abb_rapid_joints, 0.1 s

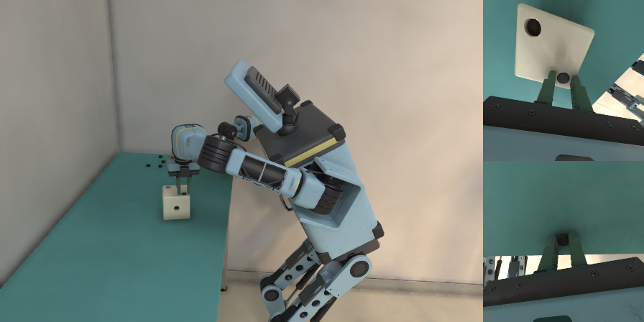R joints 139 110 -114 138 -99 91 27, 274 -454 17, 1 0 -100, 3 -100 0, 19. L joints 140 -3 -106 80 -65 78 -7, 474 -83 112, -1 0 -100, -99 -11 1, 25. Torso joints 382. Base. Camera 477 1219 786, -15 -91 -39, -99 14 5
T_ROB_R: MoveAbsJ [139.1,110.5,-114.1,137.6,-98.9,91.3,26.5], vmax, fine, tool0;
T_ROB_R: g_MoveTo 18.6;
T_ROB_L: MoveAbsJ [139.9,-2.8,-106.5,80.0,-65.2,77.5,-6.8], vmax, fine, tool0;
T_ROB_L: g_MoveTo 25.5;
Set_torso [382.1];
Set_base [0.0,0.0,0.0];

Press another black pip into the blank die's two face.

T_ROB_R: MoveAbsJ [139.7,109.9,-111.2,138.1,-96.3,93.7,27.3], vmax, fine, tool0;
T_ROB_R: g_MoveTo 9.9;
T_ROB_L: MoveAbsJ [140.4,-2.7,-106.0,79.8,-64.9,78.1,-7.0], vmax, fine, tool0;
T_ROB_L: g_MoveTo 8.5;
